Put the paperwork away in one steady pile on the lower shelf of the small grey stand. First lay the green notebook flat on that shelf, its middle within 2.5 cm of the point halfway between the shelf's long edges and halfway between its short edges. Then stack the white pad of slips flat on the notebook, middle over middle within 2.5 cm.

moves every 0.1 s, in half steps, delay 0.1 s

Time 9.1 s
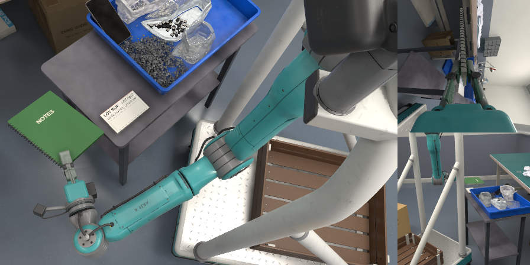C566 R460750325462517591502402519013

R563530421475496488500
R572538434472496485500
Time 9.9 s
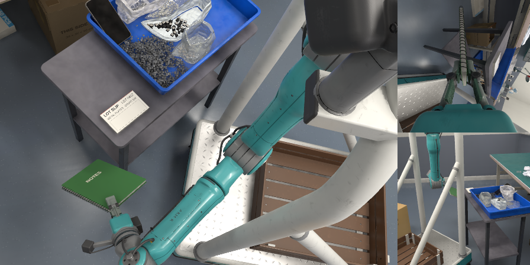C566 R493769302470563571477423559013

R591550531484502477500
R588548543489504482500
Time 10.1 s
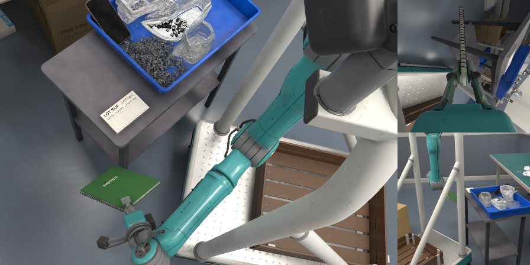C566 R503775304475571566470430564013

R583546554492502483500
R576544564497502483500
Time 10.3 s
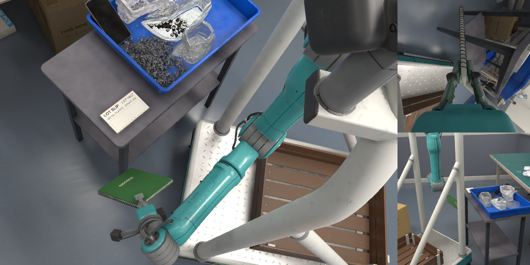C566 R513781308482576562465436568013

R571542570500504485500
R564542576505502489500
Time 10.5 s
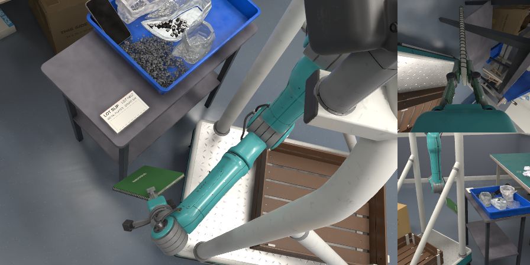C566 R521786315487579560461440570013

R555540581508502493500
R547540585511502494500
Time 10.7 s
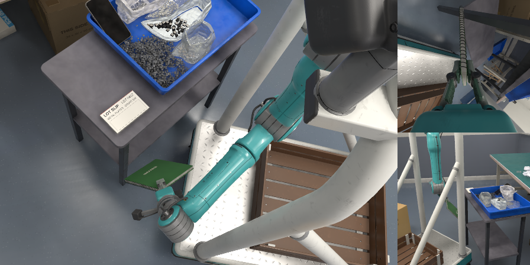C566 R528791323491579561459441570013

R540538589514500498500
R534536593516500499500
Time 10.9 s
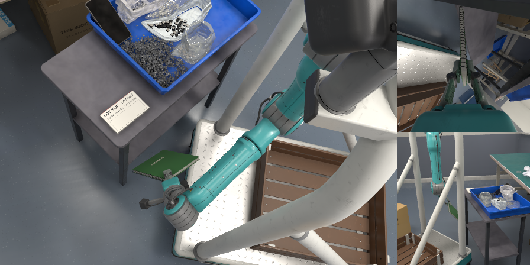C566 R534796333494577564459440568013

R529534595517500501500
R524534597519500502500
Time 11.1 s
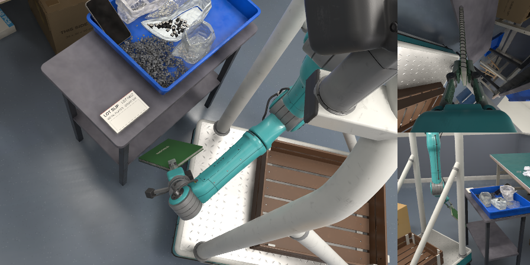C566 R537801343494573568458437565013

R515532597520498505500
R503530598521498507500
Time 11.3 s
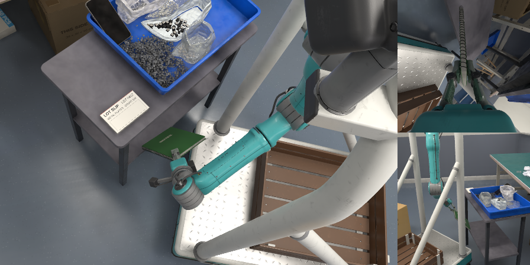C566 R540805355494569572459432561013

R492530600522498510500
R479528598522496510500
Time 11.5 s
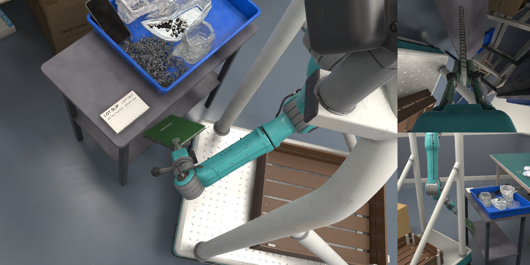C566 R540809366491563577460427556013

R468524593520494509500
R461522590518496508500
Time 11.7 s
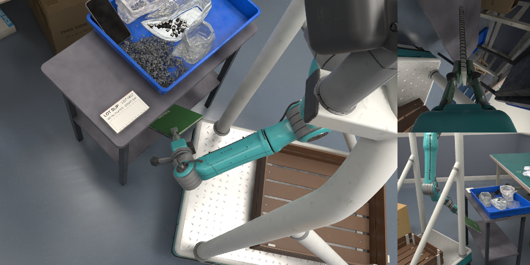C566 R538813377488557581462422549013

R458522586516496508500
R456524586514494504500
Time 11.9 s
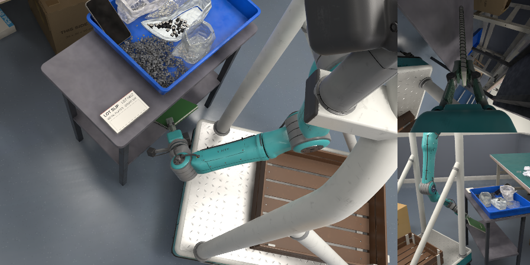C566 R534816388485551585464418544013

R459528585511496501500
R463532575509498500500
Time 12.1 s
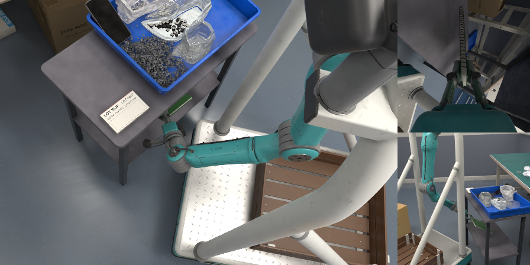C566 R530819397482547586464415539013

R467534562506498501500
R474530543503498499500
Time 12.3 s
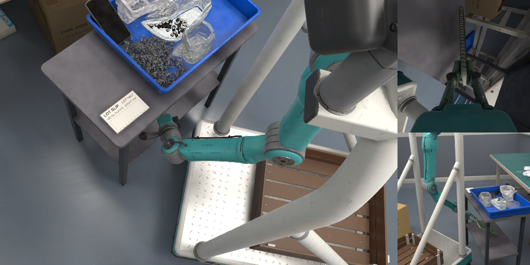C566 R526824406481545587463414536013

R481524527
R489518515
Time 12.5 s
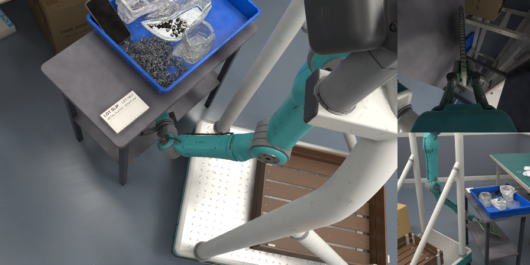C566 R523828411481544588463414535013

R496512505
R498504499
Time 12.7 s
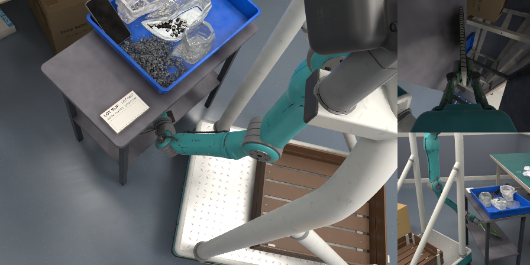C566 R522830413481544588463414535013

R498498499
hold
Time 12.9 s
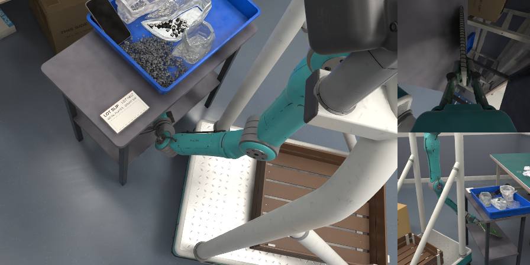C566 R521831413481544588462414535013

hold
R500500500497500501527
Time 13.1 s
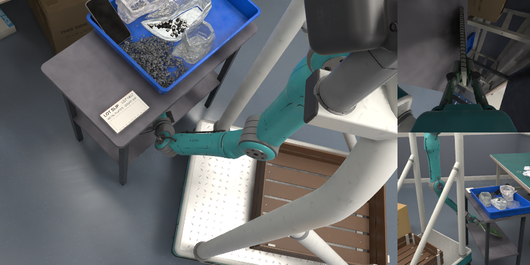C566 R521831413481544588463414535013

R500500500497500501540
R502502501498498499540
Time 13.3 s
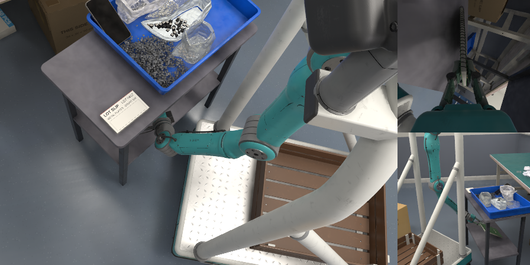C566 R521832413481545587463414536013

R502506501497498497540
R502514501494498495540
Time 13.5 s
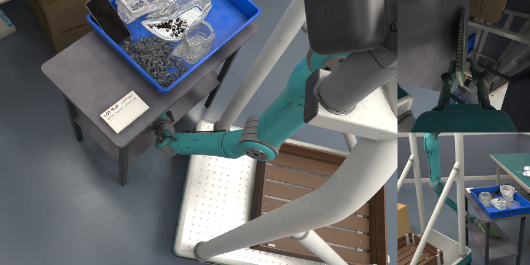C566 R521832413480546587462415536039

R502522501490496493524
R503530499488496492500
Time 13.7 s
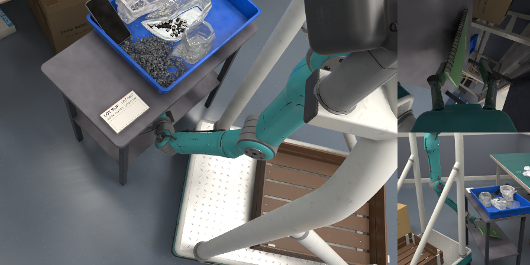C566 R521834413481549585459417538072

R503536497486496491500
R502538496488496492500
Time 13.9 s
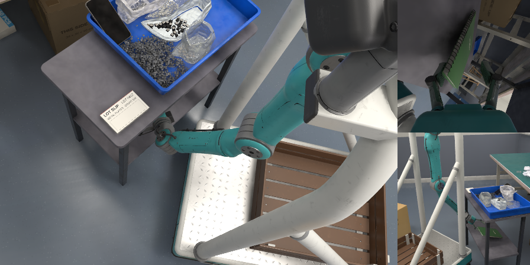C566 R522838413481553582456420541073

R505536494491496496500
R506524492495496497500
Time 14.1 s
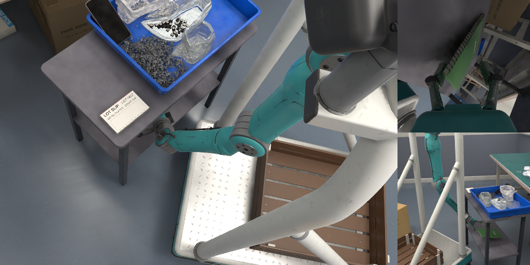C566 R522843413481557580454423544073

R508514493496498498500
R509504491
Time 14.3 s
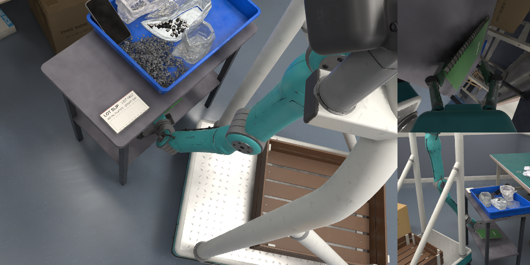C566 R523845412480558579452424544073

R512500488
R516498485
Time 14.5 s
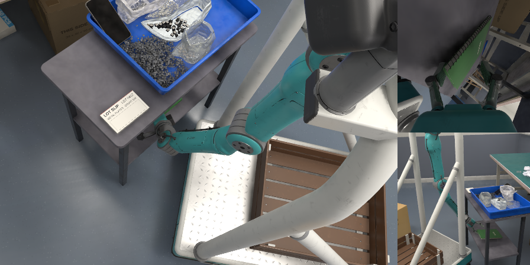C566 R524846411480559579452424545072

R516498485
R518498484
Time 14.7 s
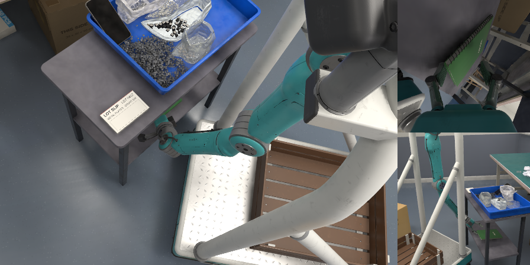C566 R525846409480559578452424545072

R518496484
R522494481
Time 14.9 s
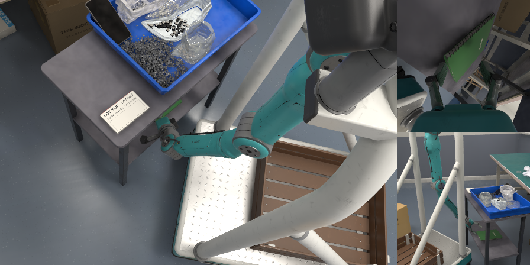C566 R527846407480559578453424545072

R519492482
R511494490
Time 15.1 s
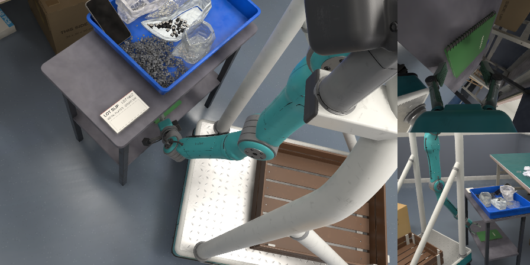C566 R530845405480559578452424545072

hold
hold
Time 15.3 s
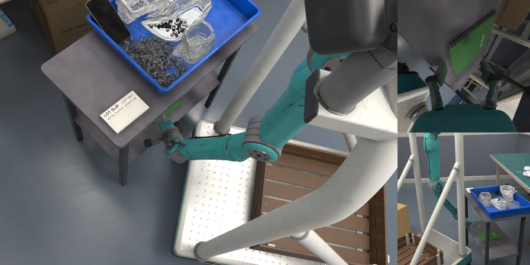C566 R530845404480559578452424545072

hold
hold
R501498498
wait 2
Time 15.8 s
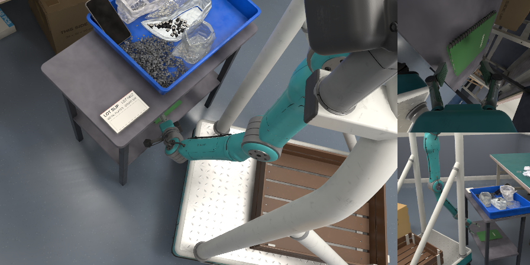C566 R530845404480559578452424545072

hold
R508486493496496505524
R513474486491490511500
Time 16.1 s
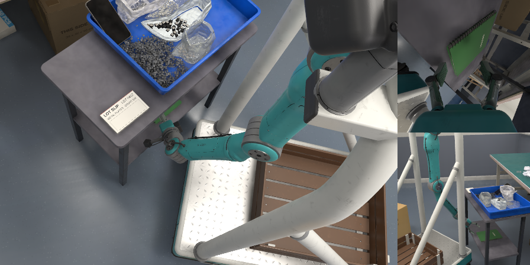C566 R530845404480559578452424545072

R508466482487482518500
R498464479485474522500
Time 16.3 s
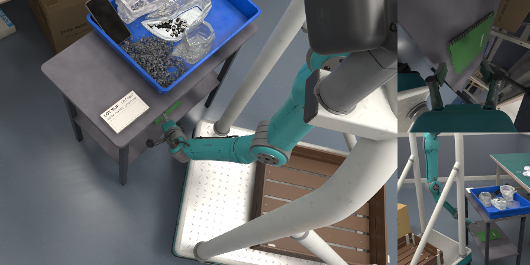C566 R532842403476561575454424546072

R498464471484472521500
R497464463480472519500
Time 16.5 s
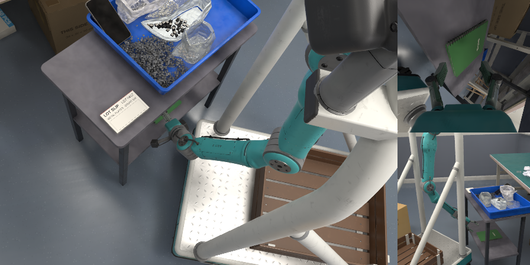C566 R532839400464563569455423546072

R497466454478472514500
R498466446477474511500
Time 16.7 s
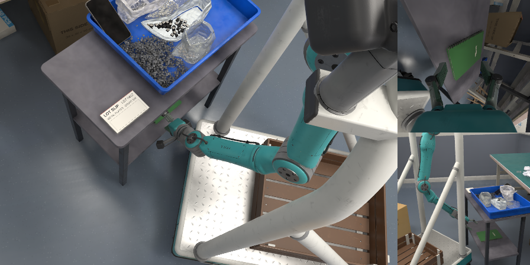C566 R531835397452565560456424547072

R498460442476476509500
R500456438476476504500
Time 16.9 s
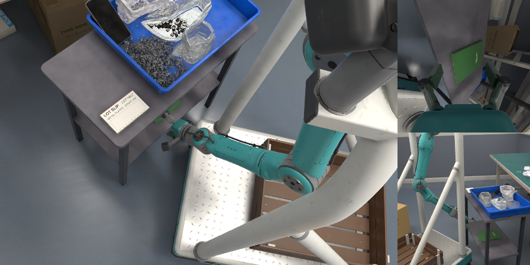C566 R531832391444567549454426550095

R501452435473478501500
R502442428470478497500
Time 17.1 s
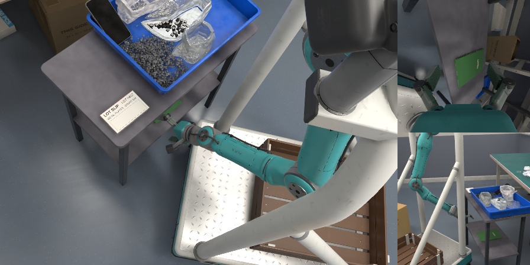C566 R531827384440570537451430552096

R506430426469478495500
R508422429470480493500
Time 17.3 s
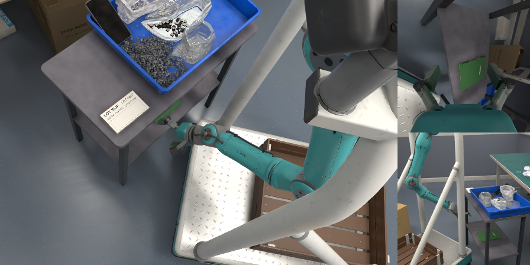C566 R532821376438575525446437555096

R508418435473484492500
R506414443475488493500
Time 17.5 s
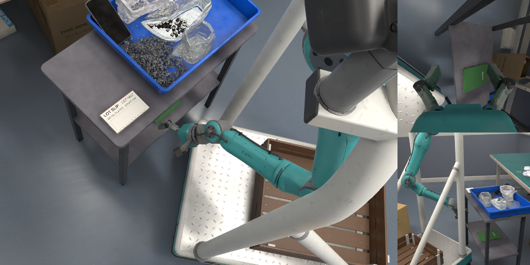C566 R533812369439578512440445558096

R506410450477490492500
R505406456481490493500
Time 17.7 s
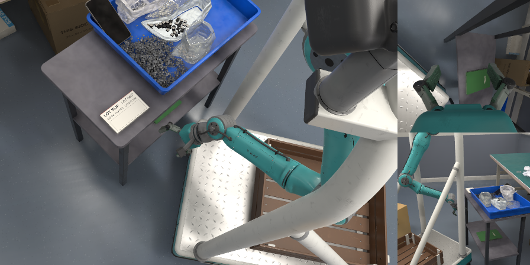C566 R534803362441581502436452560096

R501404461483492494500
R495404463485494495500
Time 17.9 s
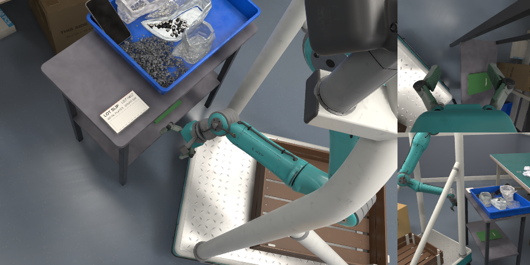C566 R534792357444583494432459561096

R488404468484494497500
R479404473482496496500
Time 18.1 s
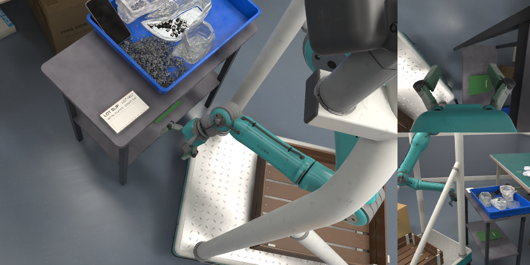C566 R534782353446584488430463561096

R464408483480498495500
R444420496478498496500
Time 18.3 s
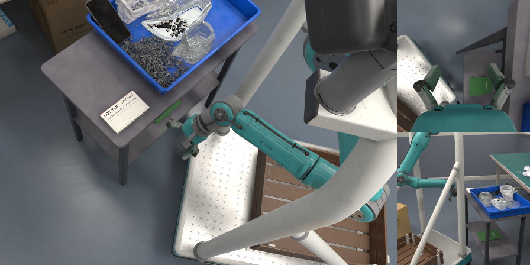C566 R532771350448583482429469563096

R428436513475500493500
R418454530476502491500
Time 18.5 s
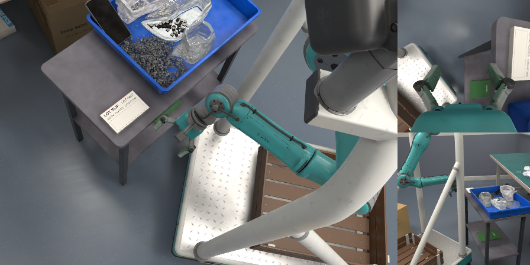C566 R526762349449583476428475565096

R416468545478502490500
R418474555482502492500
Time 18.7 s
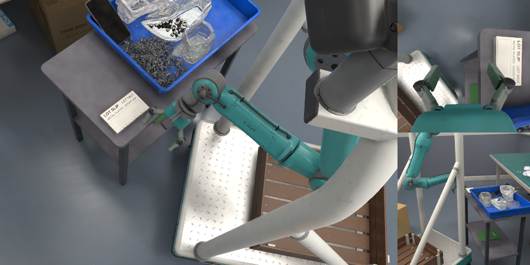C566 R517757353452582469428484567096

R425478558484502491500
R436482554488502492500
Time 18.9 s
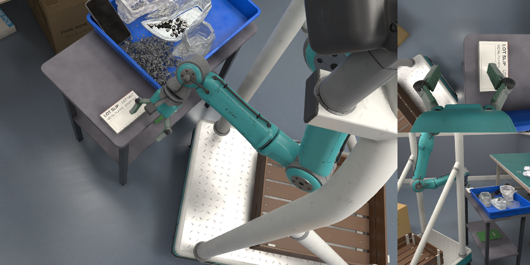C566 R508754359455581463428491569096

R448490546492502494500
R462498535495502496500
